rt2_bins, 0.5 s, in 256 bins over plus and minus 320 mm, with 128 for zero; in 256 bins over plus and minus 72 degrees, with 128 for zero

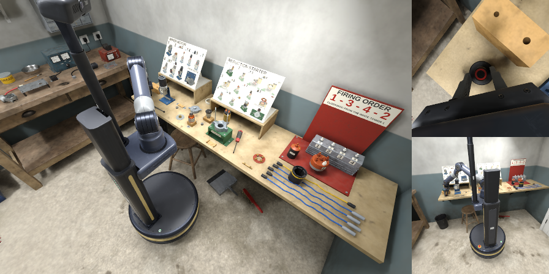R 439 555 848, 19 28 -94, 83 -56 0, 45. Base. Camera -321 -719 1771, 53 44 -73, 63 -77 0

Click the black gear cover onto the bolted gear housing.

0 128 128 126 128 128 128 245 128 128 128
